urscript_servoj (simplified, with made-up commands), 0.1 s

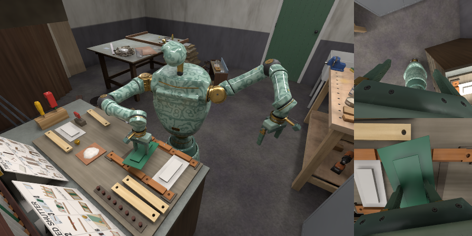R joints 97 24 -82 99 125 -118 116, 493 -73 113, 6 0 -100, -4 -100 0, 53. L joints 41 131 -39 113 149 -92 67, 283 537 218, 0 0 -100, 70 -71 0, 110. Torso joints 282. Base. Camera 1039 313 827, -75 -26 -61, -34 94 1
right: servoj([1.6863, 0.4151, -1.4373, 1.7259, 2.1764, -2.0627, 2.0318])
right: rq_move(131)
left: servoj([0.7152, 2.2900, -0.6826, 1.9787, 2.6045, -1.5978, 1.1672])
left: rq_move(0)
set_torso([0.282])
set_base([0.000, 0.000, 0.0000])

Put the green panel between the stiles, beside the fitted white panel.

right: servoj([1.7231, 0.3457, -1.5068, 1.7595, 2.1714, -2.0045, 2.3081])
right: rq_move(155)
